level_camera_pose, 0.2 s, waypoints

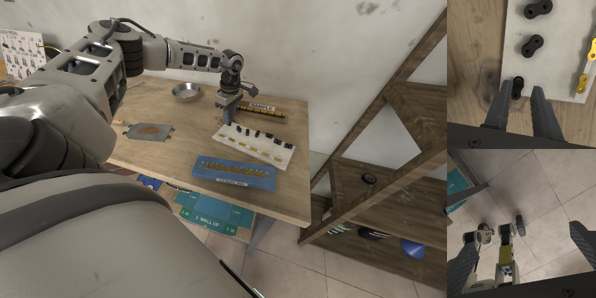R 426 191 6, 0 100 0, 78 0 -63, 110. L 22 385 514, 0 100 0, -60 0 -80, 23. Base. Head 39 48. Camera 427, 0 74 67, 100 0 0
R606548252500600500578500437110 L506596378500600500440500420023 B500500500 E500500

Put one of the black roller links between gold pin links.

R606548251 L505597380500600501437500423023
